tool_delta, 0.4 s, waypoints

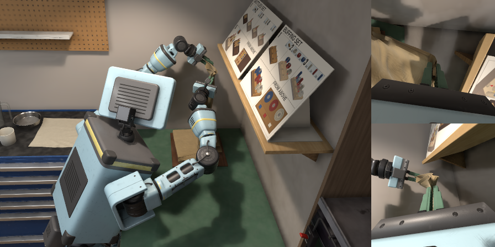R 162 741 1517, 36 -14 92, 93 8 -35, 5. L 168 725 1678, 81 57 14, 57 -82 -1, 8. Base. Camera 1241, 2 56 83, 100 -4 0

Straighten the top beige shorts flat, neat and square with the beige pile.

R519515507500505493495 L499525503492499501496 B500500500
